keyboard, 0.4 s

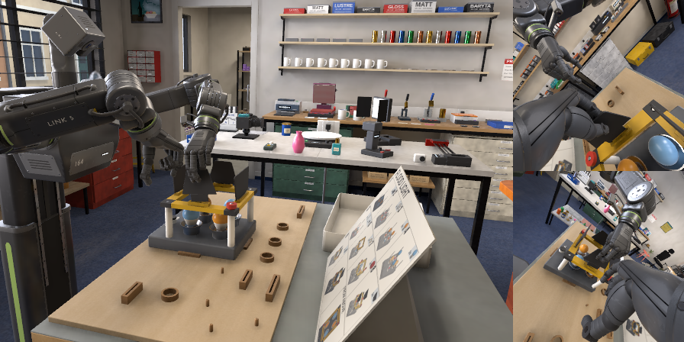R -192 227 772, 0 100 0, 48 0 88, 41, tips 12 3 98, 12 76 98, 5 36 62, -8 34 55, -18 33 50. L -139 262 907, 6 100 -5, 26 4 97, 0, tips 14 -33 105, 20 -44 106, 5 -44 105, -8 -36 47, -18 -35 43. Base. Camera 476, 1 26 97, 100 -3 0

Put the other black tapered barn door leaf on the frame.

L> d2 f1 i1 j1 thumb -1 0 -1 middle 0 -1 0
